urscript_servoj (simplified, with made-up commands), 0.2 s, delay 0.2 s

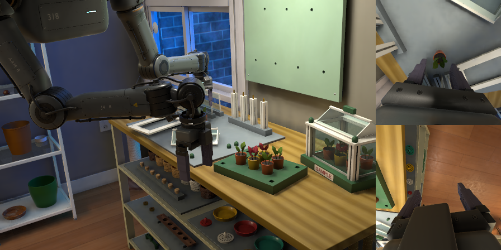R joints 16 -10 -30 79 -2 -98 34, 463 22 176, 0 0 -100, 0 -100 0, 94. L joints 0 16 92 73 21 -89 17, 2 725 113, 0 0 -100, -77 -64 0, 58. Torso joints 654. Base. Camera 1068 -785 643, -58 75 -32, 80 59 -7
right: servoj([0.2787, -0.1750, -0.5310, 1.3814, -0.0363, -1.7093, 0.5922])
right: rq_move(0)
left: servoj([-0.0013, 0.2808, 1.5984, 1.2721, 0.3620, -1.5487, 0.3036])
left: rq_move(97)
set_torso([0.654])
set_base([0.000, 0.000, 0.0000])

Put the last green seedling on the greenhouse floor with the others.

left: servoj([-0.0007, 0.2765, 1.6117, 1.2618, 0.3237, -1.5329, 0.2595])
set_base([0.000, 0.000, -0.0005])
